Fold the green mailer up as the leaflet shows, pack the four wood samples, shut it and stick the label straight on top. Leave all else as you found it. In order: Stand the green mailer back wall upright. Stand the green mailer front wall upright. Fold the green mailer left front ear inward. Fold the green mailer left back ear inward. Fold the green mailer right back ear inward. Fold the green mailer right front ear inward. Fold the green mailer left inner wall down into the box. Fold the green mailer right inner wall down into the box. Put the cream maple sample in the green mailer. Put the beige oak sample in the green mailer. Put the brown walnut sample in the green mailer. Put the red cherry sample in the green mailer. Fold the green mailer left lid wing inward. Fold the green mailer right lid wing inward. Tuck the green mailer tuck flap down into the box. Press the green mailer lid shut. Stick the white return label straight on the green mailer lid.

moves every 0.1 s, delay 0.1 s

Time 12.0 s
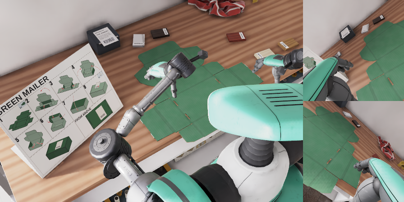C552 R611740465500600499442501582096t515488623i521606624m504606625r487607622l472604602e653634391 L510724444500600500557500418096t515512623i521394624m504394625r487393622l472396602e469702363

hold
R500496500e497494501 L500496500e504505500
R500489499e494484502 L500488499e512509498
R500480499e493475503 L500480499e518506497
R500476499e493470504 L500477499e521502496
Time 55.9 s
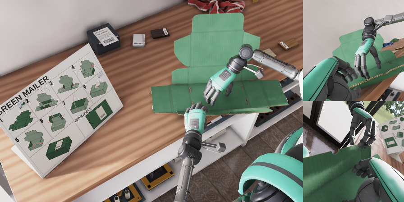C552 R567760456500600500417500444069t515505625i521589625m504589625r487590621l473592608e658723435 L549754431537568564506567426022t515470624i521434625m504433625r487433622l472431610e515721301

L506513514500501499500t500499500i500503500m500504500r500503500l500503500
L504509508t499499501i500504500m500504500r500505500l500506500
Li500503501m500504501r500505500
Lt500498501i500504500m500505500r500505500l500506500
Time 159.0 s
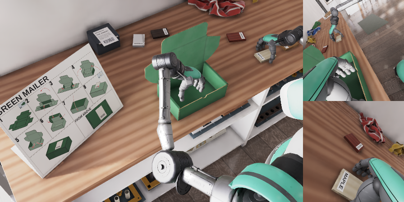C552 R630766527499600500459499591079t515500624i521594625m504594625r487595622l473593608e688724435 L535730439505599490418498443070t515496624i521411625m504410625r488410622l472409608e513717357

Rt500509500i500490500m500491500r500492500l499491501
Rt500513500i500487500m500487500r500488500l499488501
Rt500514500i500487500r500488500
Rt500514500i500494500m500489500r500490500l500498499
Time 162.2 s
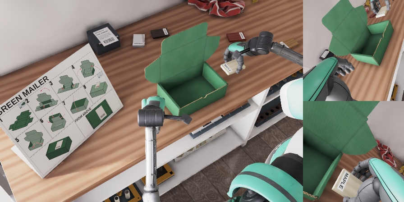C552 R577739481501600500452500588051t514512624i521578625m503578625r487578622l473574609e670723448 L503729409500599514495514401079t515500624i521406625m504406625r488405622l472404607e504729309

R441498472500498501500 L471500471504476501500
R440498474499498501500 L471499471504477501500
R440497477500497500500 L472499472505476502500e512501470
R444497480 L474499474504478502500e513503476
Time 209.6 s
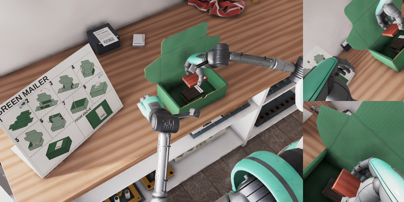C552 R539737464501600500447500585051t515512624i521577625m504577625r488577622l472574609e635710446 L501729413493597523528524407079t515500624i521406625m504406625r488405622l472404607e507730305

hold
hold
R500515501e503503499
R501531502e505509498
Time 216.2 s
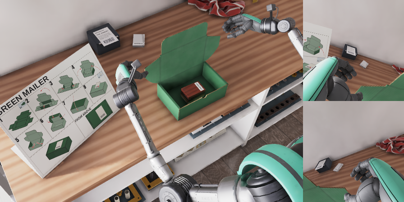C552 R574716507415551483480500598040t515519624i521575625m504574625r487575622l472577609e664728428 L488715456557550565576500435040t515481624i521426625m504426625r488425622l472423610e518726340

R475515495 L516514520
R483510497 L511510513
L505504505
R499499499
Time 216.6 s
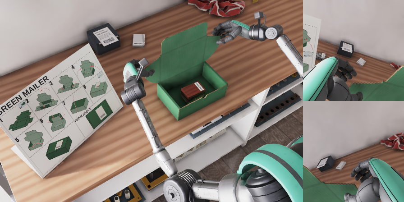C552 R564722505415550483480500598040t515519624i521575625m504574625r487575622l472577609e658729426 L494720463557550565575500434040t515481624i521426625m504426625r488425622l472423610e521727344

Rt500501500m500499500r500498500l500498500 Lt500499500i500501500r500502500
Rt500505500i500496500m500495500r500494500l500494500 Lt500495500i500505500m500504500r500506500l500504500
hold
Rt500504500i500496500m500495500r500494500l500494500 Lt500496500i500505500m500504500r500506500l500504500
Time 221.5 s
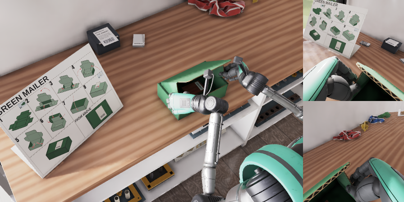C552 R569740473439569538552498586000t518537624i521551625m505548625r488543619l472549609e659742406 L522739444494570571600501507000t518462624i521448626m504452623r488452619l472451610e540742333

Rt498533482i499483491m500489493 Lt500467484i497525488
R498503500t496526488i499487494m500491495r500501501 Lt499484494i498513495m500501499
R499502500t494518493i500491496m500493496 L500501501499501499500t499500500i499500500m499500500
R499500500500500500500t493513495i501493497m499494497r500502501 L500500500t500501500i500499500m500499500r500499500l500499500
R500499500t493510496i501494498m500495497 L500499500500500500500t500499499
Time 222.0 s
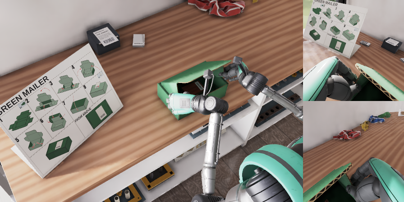C552 R569740473439570538552499586000t518537624i519552625m505548625r488544620l472549609e659742406 L522739443494570571600501507000t518463624i521447626m504452623r488452619l472451610e540742333

R500499500t493508497i500496499m500496498r500502501 L502496493t500499499m500499500r500498500l500498500
Rt494506498i500497499m500498499 L505492483t499499499i500498500m499498500r500498500l500498500
R500500499500500500500t495506498 L502486475498500500500t499505499i500489500m499491500r500491501l500493500
Rt496506498i500498499 L495481472496500500500t497510499i500482497m500486501r499485502l499483500
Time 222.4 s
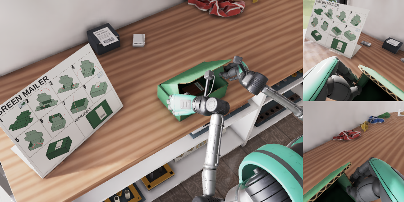C552 R569740473439570538552498585000t516536624i521552625m504548625r488546621l472549609e659742406 L523738440494570571600501508003t518467625i521448626m504450623r488450619l472449610e541742331

R501501501m500499500r499501500 L485475471492501499500t497513498i500479497m500485501r499480502l500479500e485495495
Rt500509497 L477469471489502499500t495513498i500482499m500482502r500480501l500480500e479491501
Rt500512497m500501500 L479470481488507504500t495510497i500484501m500480501r501486501l501482500e476488505
Rt501506498m500499499 L489476497489515509500t499508500i500489501m500483501r500487500l501486499e475486506
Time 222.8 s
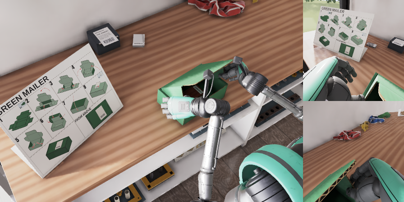C552 R569740473439570539552498585000t515534624i521551624m504547625r488547621l472549609e658742406 L518728428495577564600501506042t516487624i521427624m504433625r487430621l472428610e536741329

Rm500498499 L495479507489519513500t501501501r500490500
Ri500498500 L497480509490520514500t501496501m500496500l500496499
Rt499506499 L497481509490521513500t501496501r500497500
L497481508490521513500
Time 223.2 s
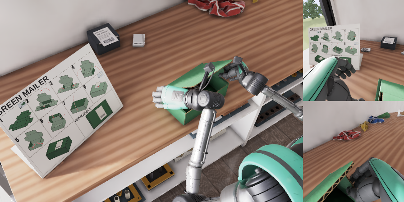C552 R569740473439570538552498585000t516534624i521551624m504547625r487547621l472549609e659742406 L515719428495585552596517480062t515493624i521416625m504416626r487416621l473414609e525735331

L497480508490520513500
L497481509491520513500
L498481509491520513500
L498481508490520514500
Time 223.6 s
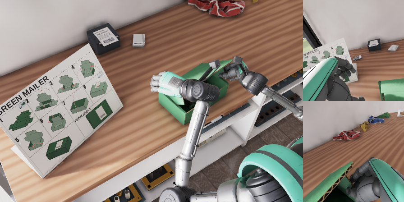C552 R569740473439570539552498585000t516534625i521551625m504547625r487547621l472549609e659742406 L513711431492591540581530449060t515491625i521416625m504416625r487415621l473413609e517727334

L498481508490520514500
L497481508491520513500
L498487506494514509500
L499494502497506504500
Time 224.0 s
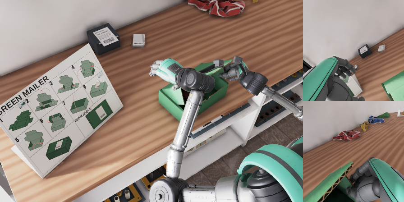C552 R569740473439570539552498585000t516534625i521551625m504547625r487547621l472549609e659742406 L512704434483594530555534424060t515491625i521416625m504416625r487415621l473413609e510719337

hold
hold
L511502516492496493500
L522503532484493488500
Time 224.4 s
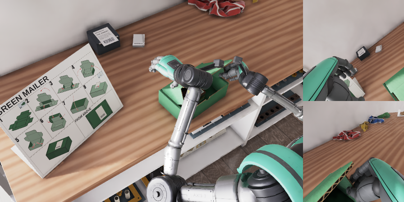C552 R569740473439570538552498585000t516534625i521551625m504547625r487547621l472549609e659742406 L512702435482594529549534420060t515491625i521416625m504416625r487415621l473413609e509717337

L534502538486494490500
L541503534493496495500e521486544
L542504529
Rt498505498i500497498 L540505525500500500500
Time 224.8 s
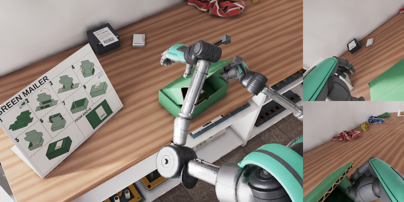C552 R569740473439570538552498585000t516534625i521551625m504547625r487547621l472549609e659742406 L525704448493599510559513420060t515491625i521416625m504416625r487415621l473413609e517711360

L538507520e513491519
Rt499504499i500498499 L533508515e504487512
Rt500501500i500499500m500499500 L519505508e500491506
Rt500500501i500501501m500501500l500501500
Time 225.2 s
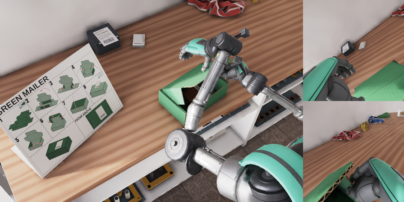C552 R569740473440570538552498585000t515534624i521551624m504547625r487547621l472549609e659742406 L541707457492599510559512420060t515491625i521416625m504416625r487415621l473413609e523707369

Rt500499500i500502500m500502500r500502500l500502500
Rt500498500i500502500m500503500r500503500l500503500
Rt500497499i500503500m500503500r500504500l500503500 L500500500
Rt500495499i500507500m500507500r500508500l499507500
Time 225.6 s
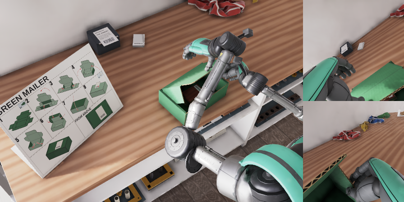C552 R569740473440570538552498585003t516533625i521553625m504549625r487548621l472551609e659742406 L542707457493599510559513420060t515491625i521416625m504416625r487415621l473413609e523706369

Ri500508500m500512500r500513501l500511500
Rt500499500r500509500l500508500
Rt500502500r500507501l500507500
Ri500502500l500504500
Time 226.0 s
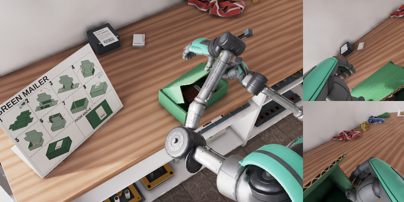C552 R569740473440570538552498585017t515529624i521561625m504560625r487560621l472561609e659742406 L542707457493599510559513420060t515490625i521416625m504416625r487415621l473413609e523707369

Lt499501500
R502499499t499499500i500503500m500502500r500502500l500503500
R510495493
R521490487
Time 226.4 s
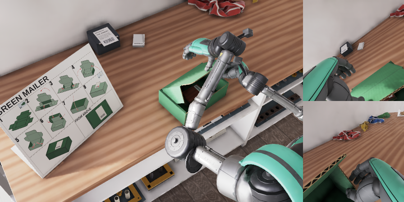C552 R569740473439570538552498585017t515531624i521563625m503563625r487563622l472565609e659742406 L542707457493599510559513420060t515490625i521416625m504416625r487415621l473413609e523707369

R534489487t500499500r500501500
R541491491501499500500e539498493 Lt500501499
R539495495503495499500e547493495
R531499498505489497500
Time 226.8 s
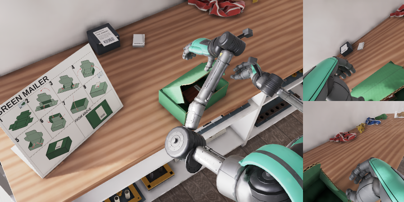C552 R582736468439569538552498586020t515529624i521564625m503564625r487565622l472567609e670743403 L542707457493599510559513420060t515490624i521416625m504416625r487415621l473413609e523707369

R519504499509483495500
R509507500512478495500 Lt500500501
R504508500512476495500
R504508501512476494500e543468510
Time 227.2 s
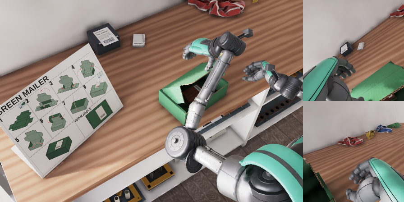C552 R591737467435569532530484594020t515529624i521565625m503564625r487565622l472567609e692736402 L543707457493599510559513420060t515491624i521416625m504416625r487415621l473413609e523707369

R504509501513476494500e538464512
R504509501513476495500e533463513
R504508501513476495500
R504508500512476494500
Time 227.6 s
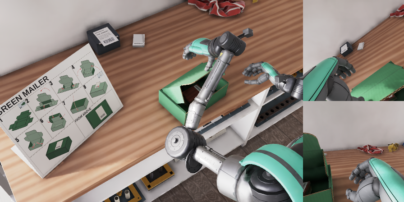C552 R593741467431569521494465594020t515529624i521565625m503564625r487565622l472567609e708721407 L543707457493599510559513420060t515490625i521416625m504416625r487415621l473413609e523706369

R503507501512476494500
R503508501513476495500
R503508501513476495500
R503508500512476494500
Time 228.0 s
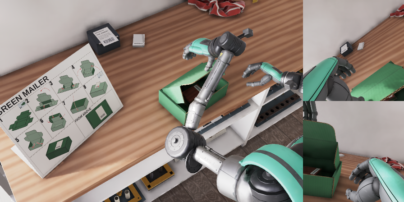C552 R594745467432572510459451577020t515529624i521565625m503564625r487565622l472567609e715708413 L542707457493599510559513420060t515490625i521416625m504416625r487415621l473413609e523707369

R503507500512476494500
R503507501513476494500
R504507501513476495500
R504507500512476495500
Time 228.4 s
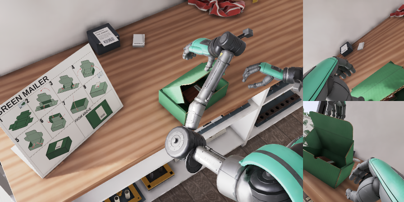C552 R596749467436577500432444548020t515529624i521565625m503564625r487565622l472567609e714698422 L542707457493599510559513420060t515490625i521416625m504416625r487415621l473413609e523707369

R503508500512476494500
R502508500512475493500 Lt501501499
R503508499512475493500
R503508499511478494500
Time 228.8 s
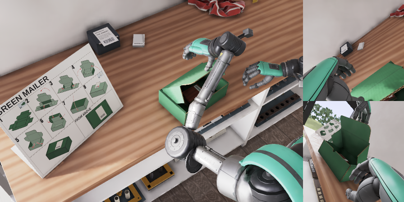C552 R597752467444583494417445509020t515529624i521565625m503564625r487565622l472567609e709696428 L543707457493599510559513420060t515490625i521416625m504416625r487415621l473413609e523707369

R502505499507486497500
Lt500500501
hold
hold
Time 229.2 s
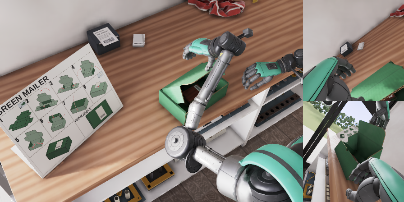C552 R599755467450586491415450485020t515529624i521565625m503564625r487565622l472567609e705698430 L542707457493599510559513420060t515491624i521416625m504416625r487415621l473413609e523707369

Lt499501500
hold
R499499500
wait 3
Rt504502500i500504501m500501501
Rt527512498i501523501m500513504r500505501l500501500
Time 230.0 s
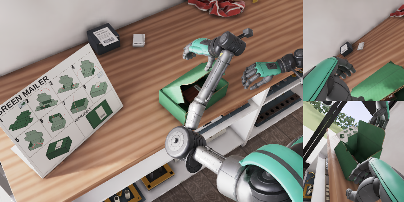C552 R598755467450586491415449486020t515529624i521565625m503564625r487565622l472567609e705698430 L543707457493599510559513420060t515490624i521416625m504416625r487415621l473413609e523707369

Rt546531486i503554491m500546503r498527503l497510500 Lt499502500
Rt546548469i505565478m500573488r497555494l492530496
Rt522556457i504549476m501569476r496565480l488546483
Rt495548462m501543474r497549475l490542478
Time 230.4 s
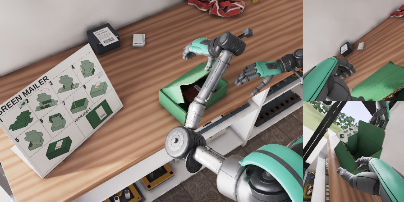C552 R598755467450586491415449486044t567566605i525625613m503624624r485606622l467587608e705698430 L542707457493599510559513420060t515490625i521416625m504416625r487415621l473413609e523707369

Rt491526478i501509492r499522485l496525482
Rt493510491i501506493m500506493r500510491l500510491
Rt494503499r500505495l501504496
R494505499t495502501i500503497
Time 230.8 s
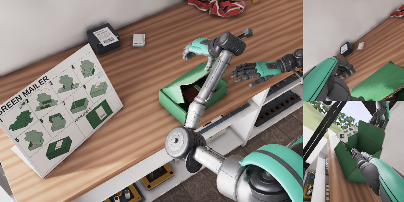C552 R598755467450586491415449486030t560602574i527641599m504652603r483642600l460621587e705698430 L542707457493599510559513420060t515490625i521416625m504416625r487415621l473413609e523707369

R484515497501500499500t496501501
R475519496 Lt500502500
R471513496e480519505
R478513497
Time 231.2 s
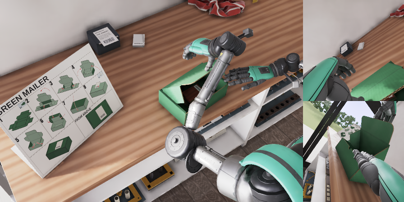C552 R591760465451587492414450485030t555604575i527644597m504653602r483644598l461623585e701702432 L542707457493599510559513420060t515491625i521416625m504416625r487415621l473413609e523707369

R489519498
R498519499 Lt500502499
Ri500501499
Ri499500500
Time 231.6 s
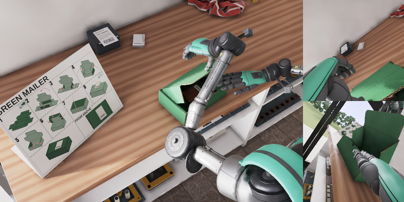C552 R586767465450586492415450485030t555604575i528645595m504653602r482647595l461623585e695709432 L543707457493599510559513420060t515491624i521416625m504416625r487415621l473413609e523707369

Rr500498502
Ri499498501r500498503
R501503500m501500501 Lt499501501
R501504500i499499501
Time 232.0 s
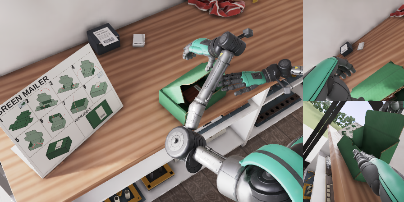C552 R586767465450586492415450485030t555604575i527643598m504653602r482648594l461623585e695709432 L542707457493599510559513420061t515492624i521416625m504416625r487415621l473413609e523707369

R501505500i499501498m501499501r501496506
R501506500r501495506
R501507500i498501497r501494508
Ri498501497m500498502r501493509
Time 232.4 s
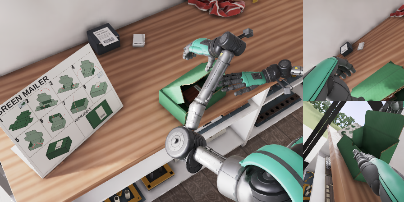C552 R586767465449586493416449485030t555604575i527642599m504654601r482649593l461623585e695710432 L543707457493599510559513420061t515491625i521416625m504416625r487415621l473413609e523706369

Ri498501497r501492509
Ri498502495r501491511
Ri498503494r501491510 Lt499501500
Ri498503493m501499502r501491510 L502506498499500500500
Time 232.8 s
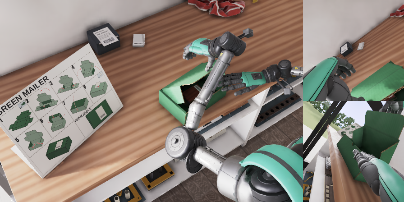C552 R586767465449586493416448485030t555604575i527643597m504653601r482648593l461623585e695710432 L543707457493599510559513420060t515491625i521416625m504416625r487415621l473413609e523707369

R501507499i498501495r501490511 L507515492499500499500
Ri499501497 L511522488500499500500
Rm500498503r501490511 L511525487504500503500
R502508500m500498502 L508520491505500504500
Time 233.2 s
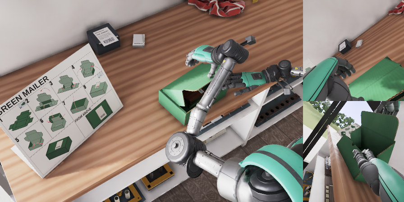C552 R586767465449585493416448485031t555604575i526645591m504655600r482647595l461623585e695710431 L546713453492599511560513421060t514491625i521416625m504416625r487415621l473413609e523710367

Ri500500502r501490511 L504512496t501501499
Ri501499504m500496504r501490511
Ri501498505m501495506 Lt501504500
Ri500496506 L499503502
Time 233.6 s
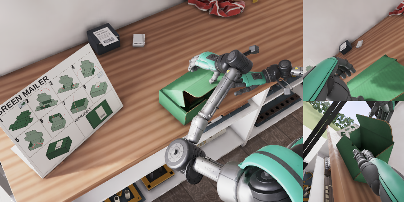C552 R586767465448585493416448485032t555604575i527645593m504655600r483645597l461623585e695710431 L547717451490598514559517421058t514489624i521416625m504416625r487415621l473413609e523714363

Ri500499502m500497503 L499508501502500502500t501504501
Ri500499502m500496504 L500517500505500504500t501505500
R502509500i499499502m500497503 L500524501507500506500t501504500
Ri499499502m501495504 L497525504509500508500
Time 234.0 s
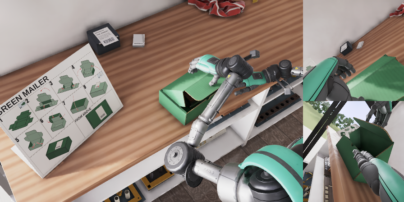C552 R586766465448585493416447485031t555604575i528644596m504655601r483645598l461623585e695710431 L548720451487597519558523422060t515491624i521416625m504416625r487415621l473413609e522716361

R501509500m501496502 L495524507510500508500t500496500i500505500m500505500r500505500l500505500
Ri499500500m501495503r500492508 L493521509508500507500t500495500i500503500m500501499e495505488
Rm501498500 L493519511t501490500i500505500m500502500
Rm500498500 L493518512500500500500t501488500i500505500m500502500r500505500l500504500
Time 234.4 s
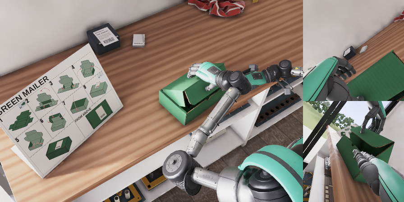C552 R586767465448585493416448485028t555604575i527643597m505650604r482646596l461623585e695710431 L546728454478593530555537426055t514488624i521419625m504418625r488419622l473418609e521719356

Ri498500500m500499499r501490510 L495515510498500498500t501493500i500503500m500502500
R501508500m500500501 L496507507
Rm500502500r501489510 Lt501503500i500499500m500501500r500498500l500497500
Rr502489511 Lt501503500r500497500
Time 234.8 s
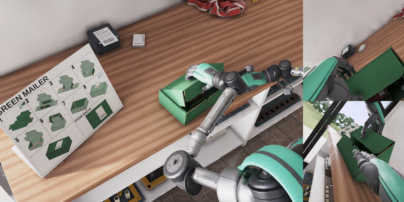C552 R586767465448585493416448485029t555604575i527644596m505651603r482646596l461623585e695710431 L545732456479594528556535425048t514484624i521421625m504420625r488423622l473421609e521720356

R501508500m500501500 Lt501503500
Ri498500500m500500501r501491509 L498502502
Rr501491510 Lt501499501
Rm500500501
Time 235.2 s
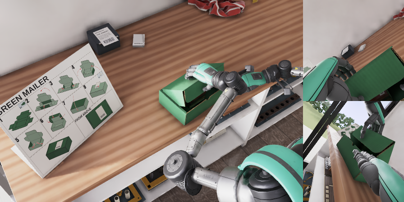C552 R586767465448585493416448484030t555604575i527644596m504654601r482645596l461623585e695710431 L545733456479594528556535425053t515489624i521421625m504421625r487420622l473418609e521720356

R501509500 Lt500499501i500499501
R502507500m500499501r502489512 Lt500494500i500502500m500501500r500505500l500506500
R506499500498500495500m500497503 Lt500490499i500504500m500502500
R512492501497500493500m500496505r502489512
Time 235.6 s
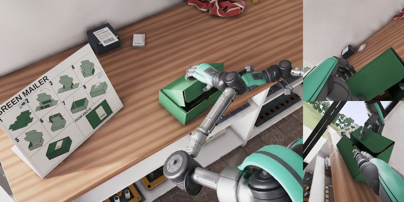C552 R586767465448585493416448485031t555604575i526644597m504656600r482645597l461623585e695710431 L545733456479594528556535425054t515489625i521421626m504421625r488423622l473421609e521720356

R521492503m500498502
R529494505i501499500r501491508
R532492505r499491508 L501504499503500502500
R530489505m501503496 L503507497506500505500t500495500i500502500
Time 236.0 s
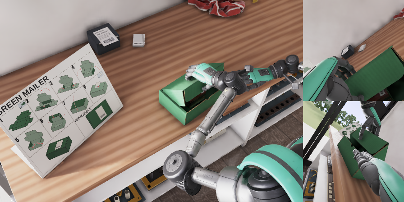C552 R595763466453588491414452485028t555604575i526643597m504650606r484638605l461623585e700704431 L544733457479593529556536425050t515486624i521422625m504422625r487425622l473424609e521720356

R523484505499500499500i501501500r499505495 L505510495508500507500t500497500i500501500
R518483505500499498500m500504495r499508493 L506512494510500507500t500498500m501500500r500501500
R511484506500499496500r499509492 L506514493509500506500t500499500i500501500
R506484507500499494500r499506494 L506514494505500504500t500499500i500501500m500501500r500501500
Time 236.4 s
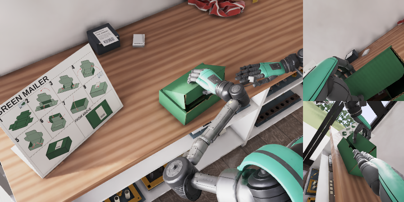C552 R605757468455589491413454485029t555604575i527644597m505650606r483641602l461623585e707697429 L546737455470587540552550431051t515487624i521420626m504420625r487424622l473424609e521723351

R503485508501500494500i500501499 L504512496496500497500t500499500i500501500m499501500r500501500e500501499
R503486508501500495500r500502497 L503509498488500491500t500499500i500501500m499501500r500501500l500499500
R502488507501499496500i500501498r500502498 L506505498487500490500t500499500i500499500m500499500r500499500l500498500
R502491506501499496500 L511503496490500493500t500499500m500499500r500498500l500497500
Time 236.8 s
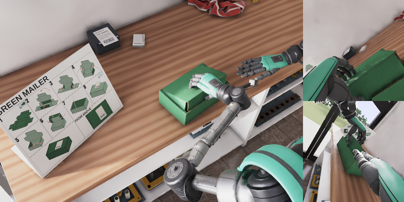C552 R606750471462592492409461484029t555604575i527645596m504651606r482644599l461623585e707694430 L548741453475591533555541427056t515490625i521419626m503419626r487423622l473423609e522724351

R501492505500500496500 L515502494493501494500t500501500i500499500
R502490505500500496500i500501498r500502498 L514503493493500494500t500501500i500499500m500501500
R503487506501499495500i500501498r500501499 L509509494490500493500r500499500
R503485508501499494500r500501499 L504514497488500492500
